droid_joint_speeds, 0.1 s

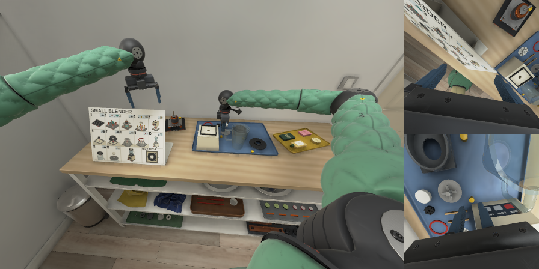R joints 94 68 -103 104 -91 80 -28, 740 -474 83, 0 0 -100, -90 43 0, 30. L joints 95 20 -79 90 -86 102 -110, 798 -57 321, 0 0 -100, 0 -100 0, 110. Torso joints 704. Base. Camera 142 -43 596, 71 -33 -62, -42 -91 0

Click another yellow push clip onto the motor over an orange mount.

[-0.06, -0.01, -0.06, -0.01, -0.05, -0.11, 0.02, 0.73, 0.00, 0.00, 0.00, 0.02, 0.00, 0.00, 0.01, 0.00, 0.003, 0.000, 0.000, -0.01]
